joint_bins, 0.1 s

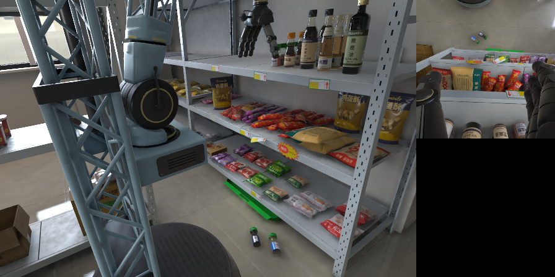R joints -6 11 12 101 -2 68 -72, 619 158 1034, 0 0 -100, 0 100 0, 152, tips 0 -92 176, 30 90 178, 0 90 178, -30 90 178. Torso joints 320. Camera -119 -639 1119, 45 79 -40, 85 -52 -7

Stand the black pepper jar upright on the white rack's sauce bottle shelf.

128 128 128 127 128 129 128 255 128 128 128 128 128 128 128 128 128 128 128 128 124
